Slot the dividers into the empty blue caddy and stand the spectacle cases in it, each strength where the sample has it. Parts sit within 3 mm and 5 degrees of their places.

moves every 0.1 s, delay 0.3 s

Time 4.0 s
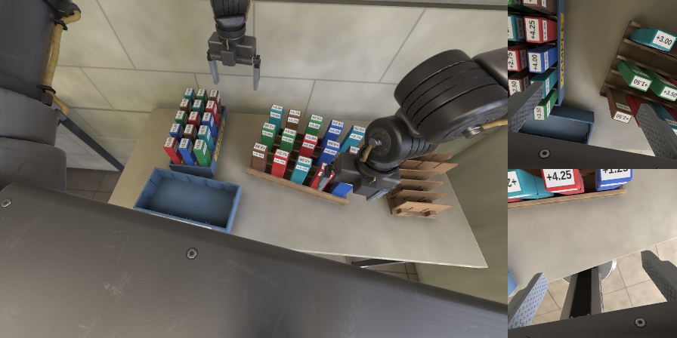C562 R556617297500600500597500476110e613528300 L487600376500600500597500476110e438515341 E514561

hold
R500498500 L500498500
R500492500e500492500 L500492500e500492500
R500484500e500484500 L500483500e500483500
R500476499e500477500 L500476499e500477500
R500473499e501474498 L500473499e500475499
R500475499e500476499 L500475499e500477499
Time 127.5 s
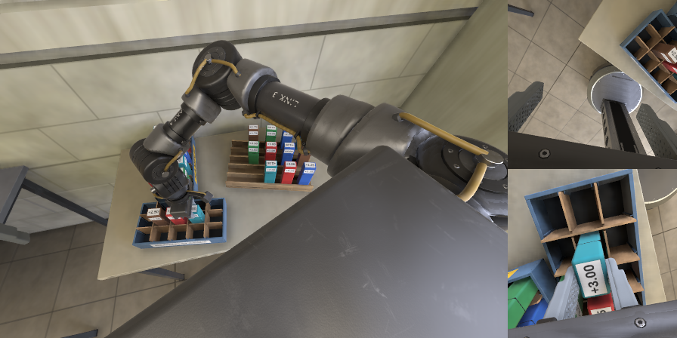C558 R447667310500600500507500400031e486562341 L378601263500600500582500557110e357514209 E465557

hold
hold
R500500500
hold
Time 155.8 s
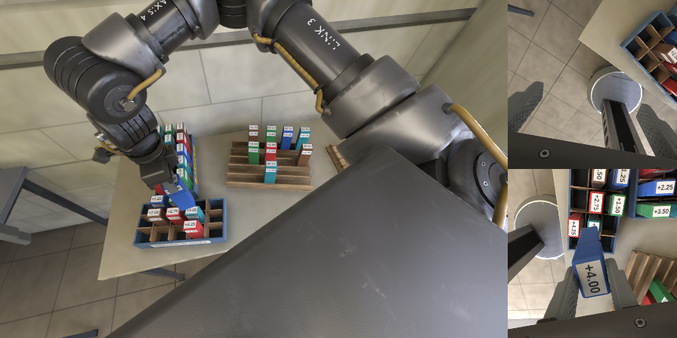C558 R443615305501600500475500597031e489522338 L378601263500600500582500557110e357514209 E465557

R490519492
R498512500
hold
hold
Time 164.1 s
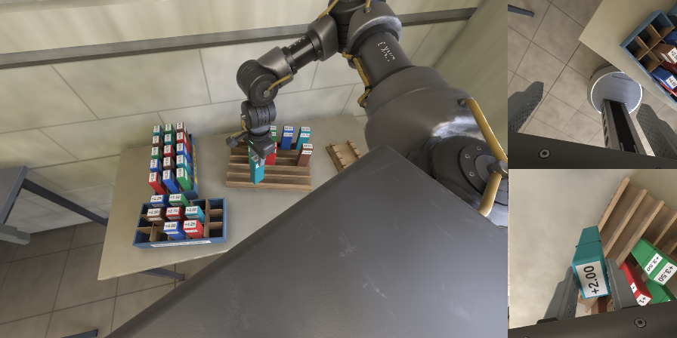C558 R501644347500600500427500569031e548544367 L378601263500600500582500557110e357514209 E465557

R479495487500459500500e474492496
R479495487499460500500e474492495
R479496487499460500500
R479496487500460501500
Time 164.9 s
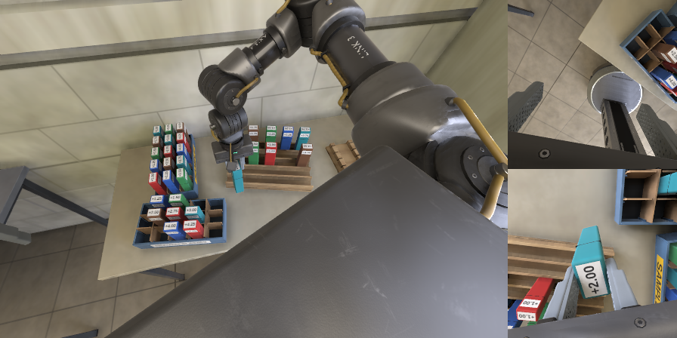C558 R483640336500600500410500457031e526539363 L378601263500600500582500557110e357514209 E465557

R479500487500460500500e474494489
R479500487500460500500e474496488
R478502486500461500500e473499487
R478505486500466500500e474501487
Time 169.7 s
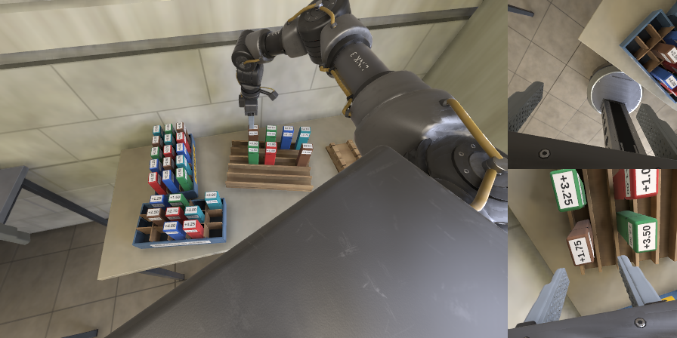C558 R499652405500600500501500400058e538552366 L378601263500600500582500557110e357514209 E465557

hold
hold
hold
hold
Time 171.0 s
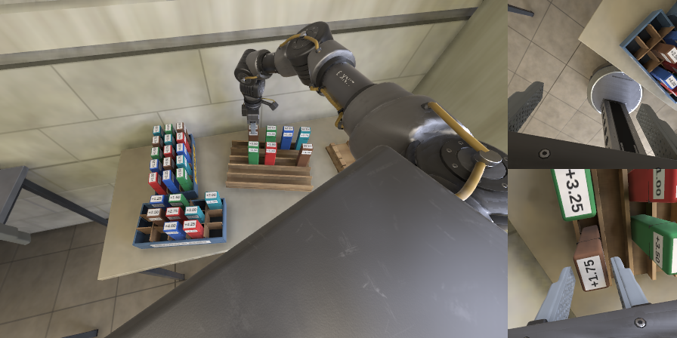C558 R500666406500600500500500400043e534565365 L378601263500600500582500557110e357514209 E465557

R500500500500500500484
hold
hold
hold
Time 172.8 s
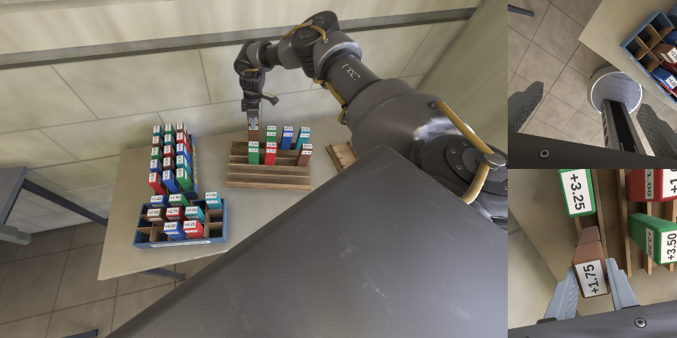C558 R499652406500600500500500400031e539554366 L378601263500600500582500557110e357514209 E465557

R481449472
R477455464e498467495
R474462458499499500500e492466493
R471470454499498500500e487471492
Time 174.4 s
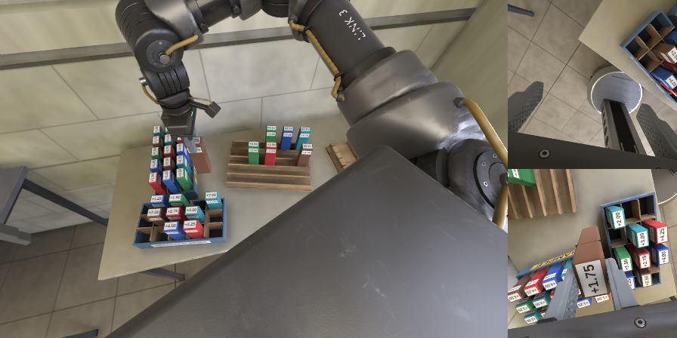C558 R454615335501600500506500400031e508525353 L378601263500600500582500557110e357514209 E465557

R492517486
R498510495
hold
R501500501
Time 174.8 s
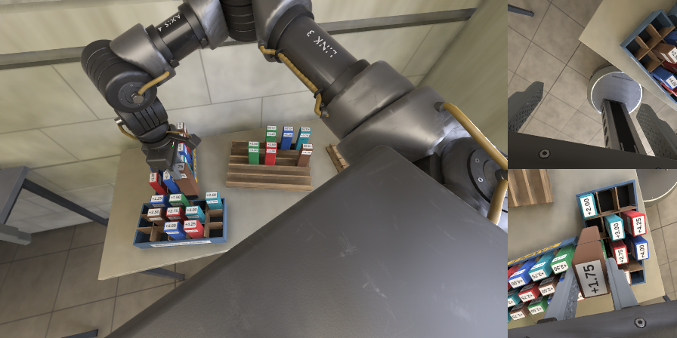C558 R446623323501600501506500400031e496531347 L378601264500600500582500557110e357514209 E465557

hold
R499501500
R499511500
R500523500
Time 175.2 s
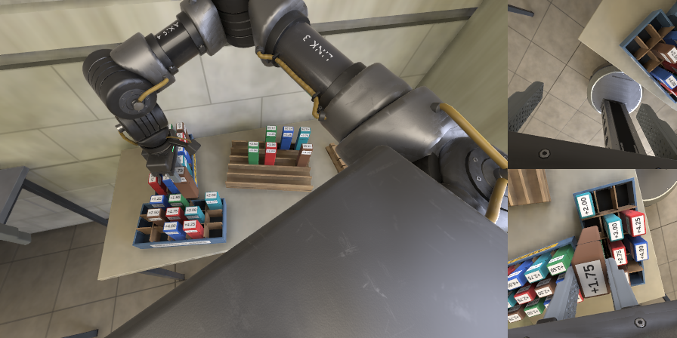C558 R446624322501600500506500400031e495532347 L378601263500600500582500557110e357514209 E465557

R501539500499500501500
R501552501e494535501
R501559500
R500559500
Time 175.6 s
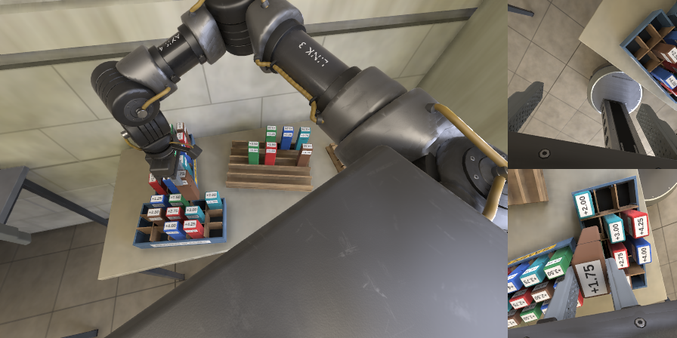C558 R446634322500600500506500400031e494539348 L378601264500600500582500557110e357514209 E465557

R500552499
R500543499
R501529499
R501517500
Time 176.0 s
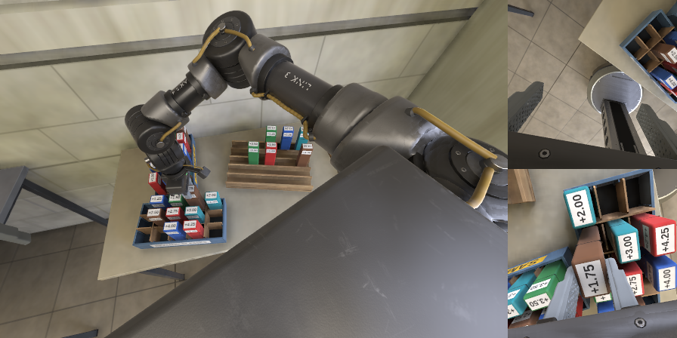C558 R446660322500600499506499400031e492556347 L378601263500600500582500557110e357514209 E465557

R501508500
R500504500500500500510
R500500500500500500508
R500500500
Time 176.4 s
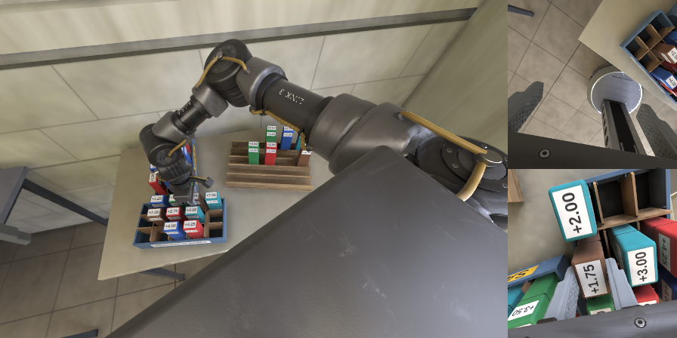C558 R446667322500600499506499400031e491563345 L378601263500600500582500557110e357514209 E465557

hold
hold
R500499500
hold
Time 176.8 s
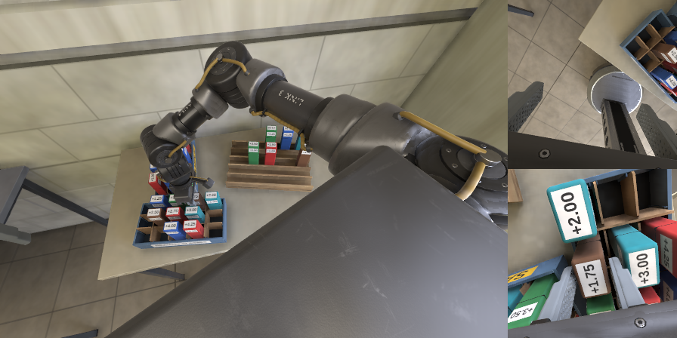C558 R446668322500600499506499400039e491563345 L378601263500600500582500557110e357514209 E465557

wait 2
R500489500
R501478501500500500519
R505470504
R513469508
R526473518
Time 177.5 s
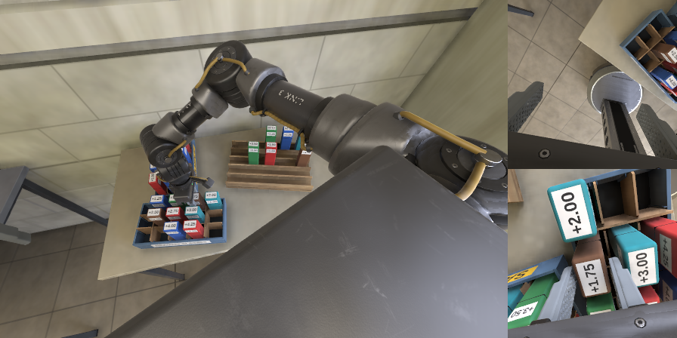C558 R446663322500600500506500400039e491560346 L378601263500600500582500557110e357514209 E465557

R539479529
R548485535500501500500e547480527
R552488537500502500500
R552491537500502499500
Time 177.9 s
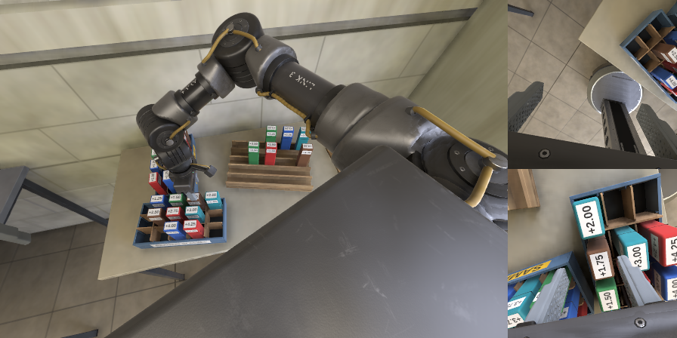C558 R454652328500600500506500400058e503551355 L378601264500600500582500557110e357514209 E465557

R551493537500502499500
R550493536500502500500
R551495536500502500500
R551496537500502499500
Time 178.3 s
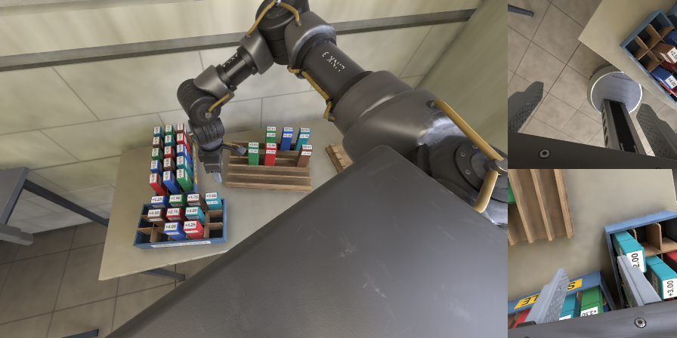C558 R475649343500600500504500400058e525546364 L378602263500600500582500557110e356515209 E465557

R551497537500502499500
R551498537500502500500e556504499
R552499538500502500500
R552500537500502500500
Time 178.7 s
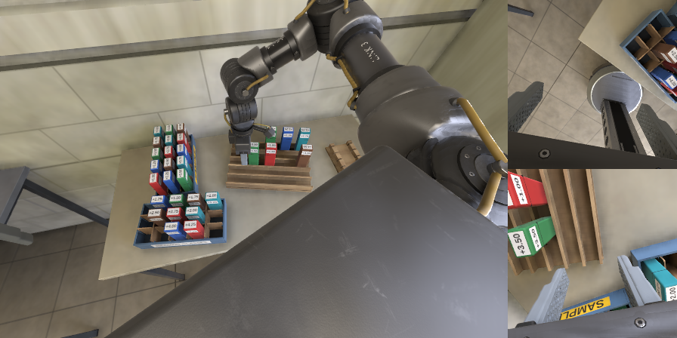C558 R497647359500600500501500400058e550544367 L378602263500600500582500557110e356515209 E465557

R551500537500502500500
R551503537500502499500
R551503538501502499500e534509491
R550505537501502500500
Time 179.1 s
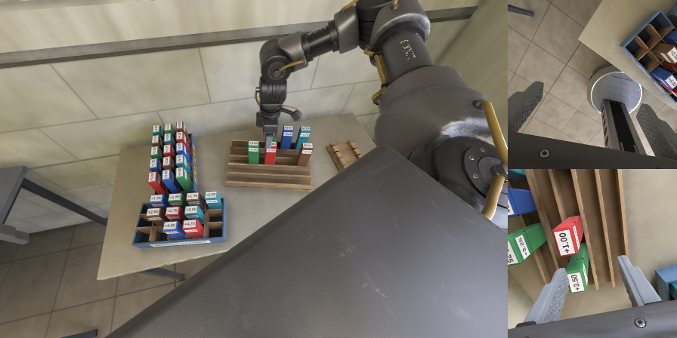C558 R519644375500600500498500400058e573544365 L378600263500600500582500557110e357514209 E465557

R551508536500502500500
R548511534
R542513530
R529515522e504514499
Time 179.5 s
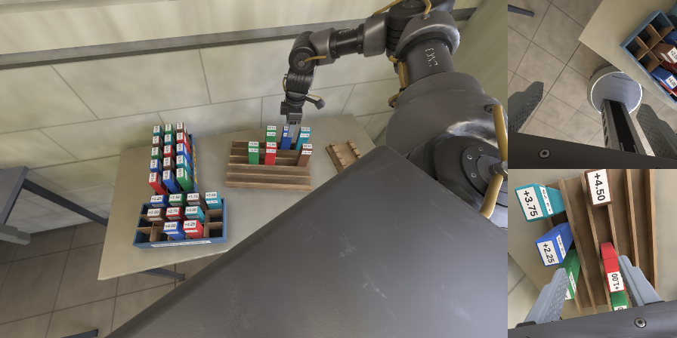C558 R541647391500600500495500400058e586548361 L378601263500600500582500557110e357514209 E465557

R516515512
R506510505
hold
hold
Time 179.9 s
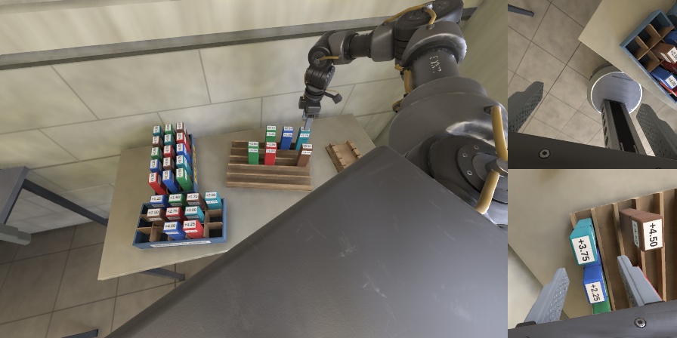C558 R556653402500600499495499400058e588553360 L378601263500600500582500557110e357514209 E465557

hold
hold
R500507500501501500500
R500516501501501500485
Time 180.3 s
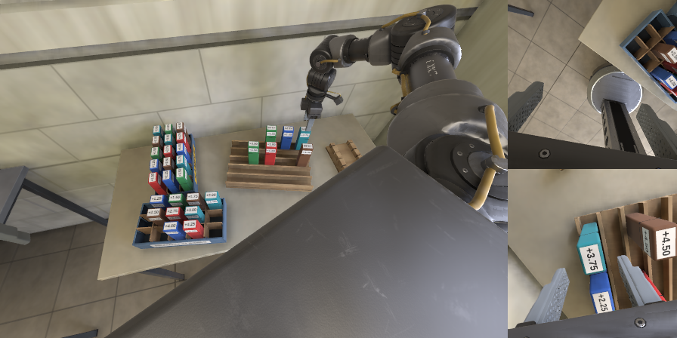C558 R557654403500600500495500400058e588553360 L378601263500600500582500557110e357514209 E465557

R501522501
R500523500
R500520500
R500515500
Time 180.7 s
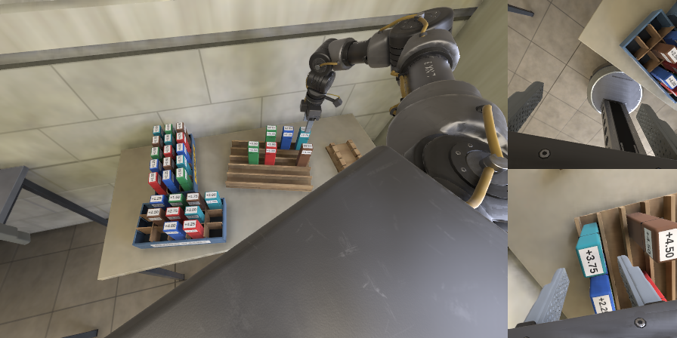C558 R557659403500600501494501400054e586556361 L378601263500600500582500557110e357514209 E465557

R500508500500500500500
hold
hold
R500499500500500500484
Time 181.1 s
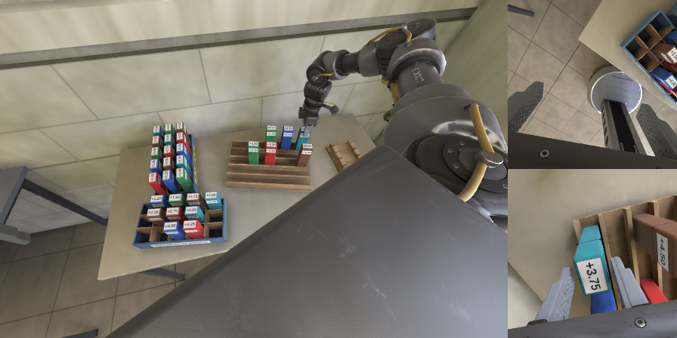C558 R557667403500600500494500400043e584560361 L378601263500600500582500557110e357514209 E465557

hold
hold
hold
hold
R500500499500500500493
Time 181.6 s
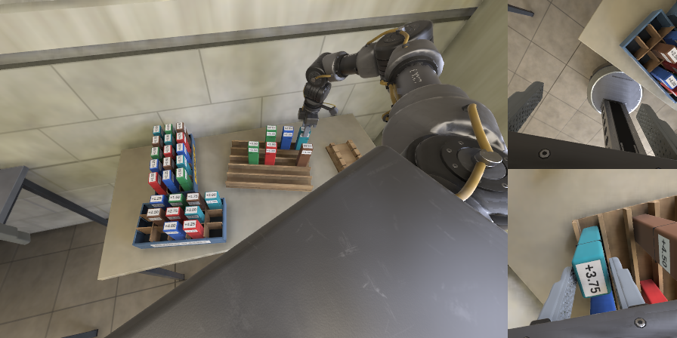C558 R557667403500600500494500400032e584560361 L378601263500600500582500557110e357514209 E465557

R500500499500500500504
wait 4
R500489500
R500476500
R500460500
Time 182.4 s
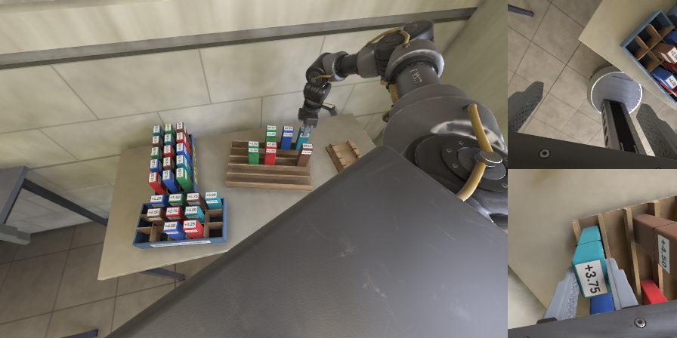C558 R557667403500600500494500400031e584560361 L378601263500600500582500557110e357514209 E465557

R500447500
R500439500
R500437499
R500441499e506471495
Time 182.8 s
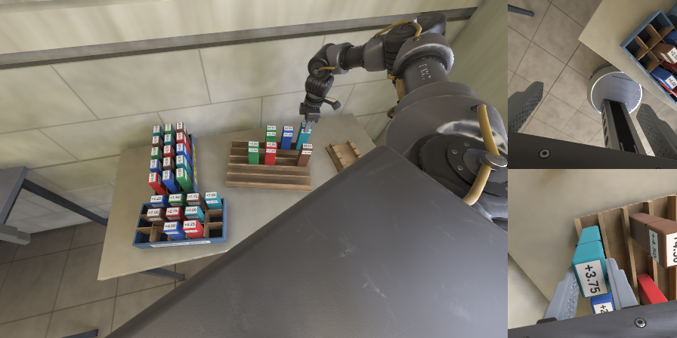C558 R557654403500600500494500400031e589552359 L378601263500600500582500557110e357514209 E465557

R499447499e503474496
R493458496e499475497
R486469490500502500500e498481498
R472477479500507500500e495482499
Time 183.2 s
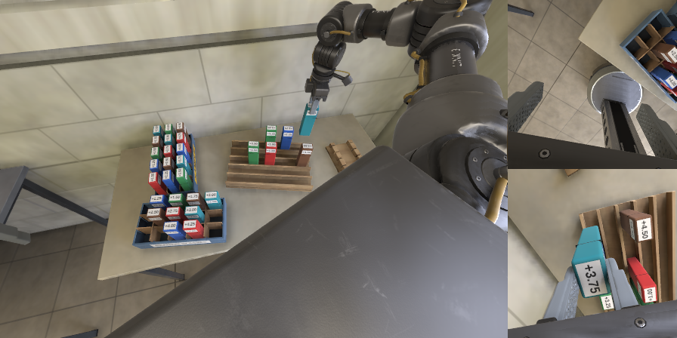C558 R557629403500600501494501400031e593541357 L378601264500600500582500557110e357514209 E465557

R461483469500514500500e490483501
R453487463500522500500e483483504
R450490461500530500500e476483506
R449493461499533500500e474485507
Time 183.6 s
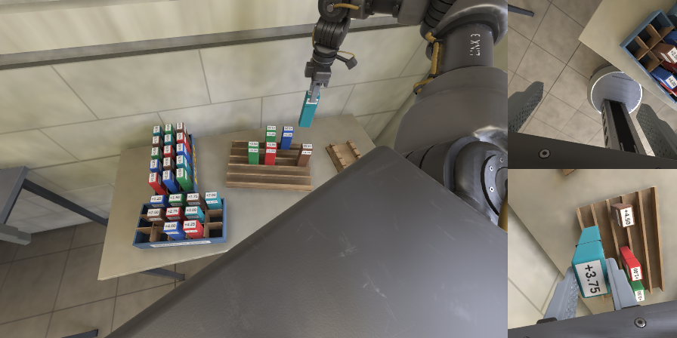C558 R549617397500600501487501401031e591533356 L378601263500600500582500557110e357514209 E465557

R449495461499535501500
R449496461500535501500e463486507
R449497461500536501500e457484506
R449497461500536501500e454488506
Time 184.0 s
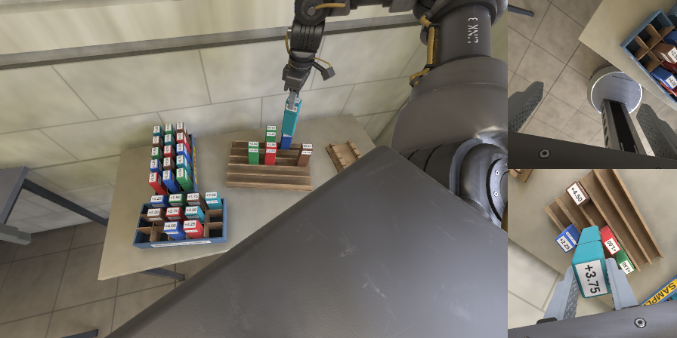C558 R528613381501600501446501416031e580527359 L378601263500600500582500557110e357514209 E465557

R448497460499536501500e451493505
R449499461499535500500e448494503
R449499460499536500500
R450500461500536501500
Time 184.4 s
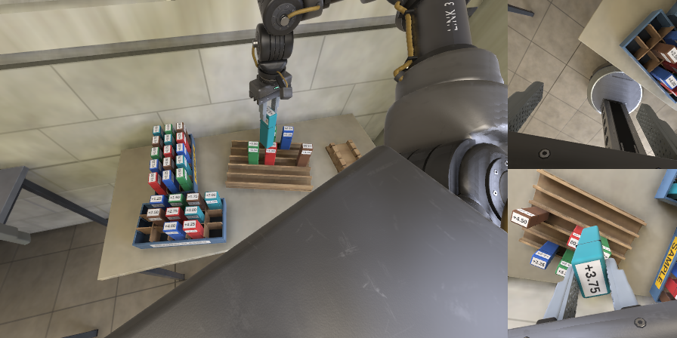C558 R506611364500600501411501454031e561521362 L378601263500600500582500557110e357514209 E465557

R449500461500536501500
R449500461500536500500
R450501461500535500500e442501486
R450502461500535501500e443493478
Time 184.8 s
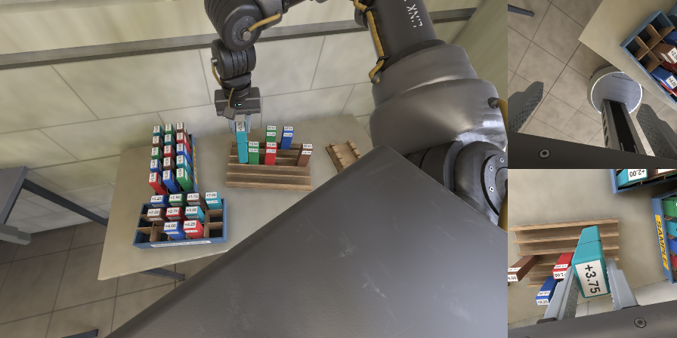C558 R485611348500600500400500505031e537520361 L378601263500600500582500557110e357514209 E465557

R450502461500536501500e444493474
R451502461500536501500e446501473
R450503461500536501500
R450505462500535500500
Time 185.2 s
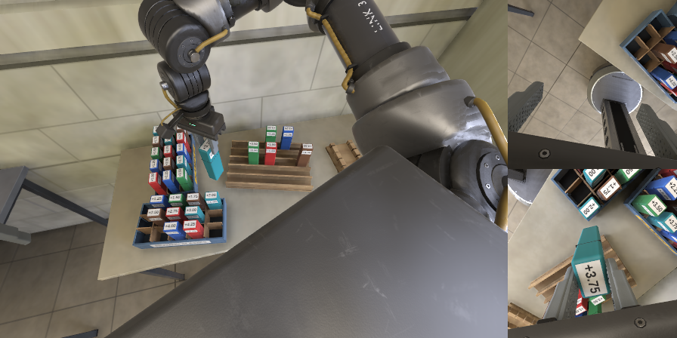C558 R461612329501600500419501559031e512519353 L378601263500600500582500557110e357514209 E465557

R450506462500535500500e451512465
R451508461500533501500e454505458
R451509462501530501500e456508455
R454512465501522501500e460515457
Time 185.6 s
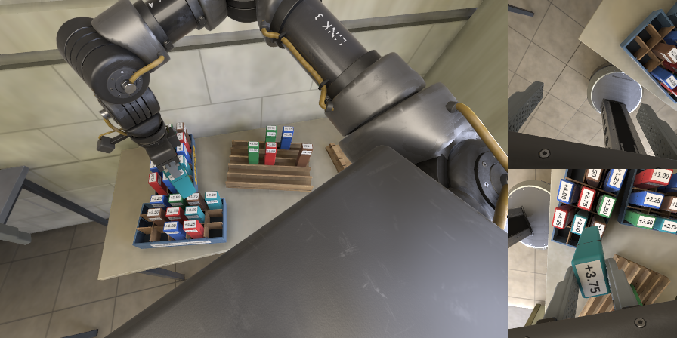C558 R441614315501600500454501589031e489523339 L378601263500600500582500557110e357514209 E465557

R460516469500513501500e467518461
R475518480500506501500e479517474
R488518492
R497511499
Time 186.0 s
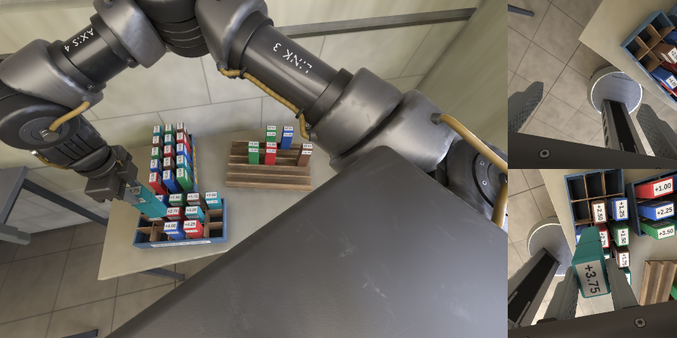C558 R421618299501600500490500599031e472529321 L378601264500600500582500557110e357514209 E465557

hold
hold
hold
R500511500
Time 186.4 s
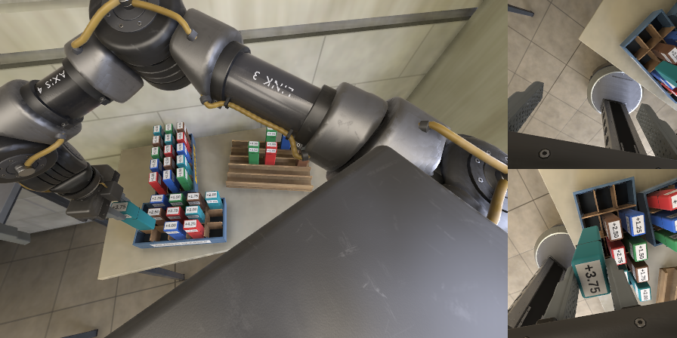C558 R416624295500600500493500600031e470532317 L378601263500600500582500557110e357514209 E465557

R499525500
R500541500
R500551501
R500558501500501501500
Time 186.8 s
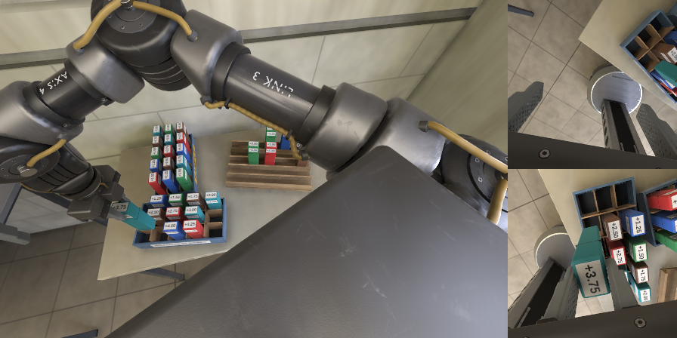C558 R416627295500600500493500600031e468536318 L378601264500600500582500557110e357514209 E465557

R500559500e498558498
R500552499e503561498
R501543499e504552495
R501530500e503536494
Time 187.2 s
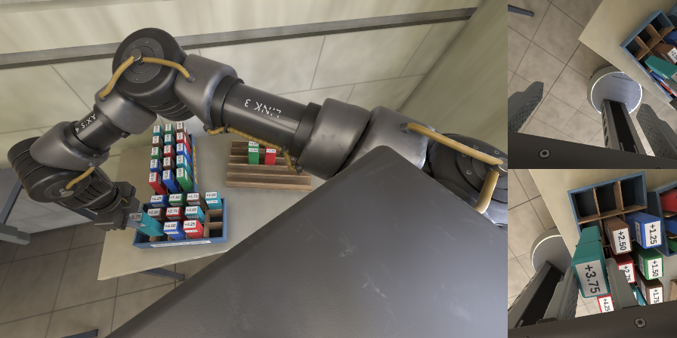C558 R416652295500600500494500600031e467556316 L378601263500600500582500557110e357514209 E465557

R501518500e503522496
R501509500e503512499
R501503500500500500510
R500500500500500500508
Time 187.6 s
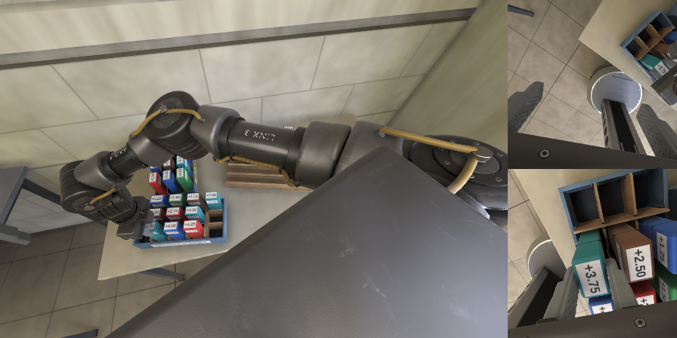C558 R416666295500600500494500600031e468573314 L378601263500600500582500557110e357514209 E465557

hold
hold
hold
hold
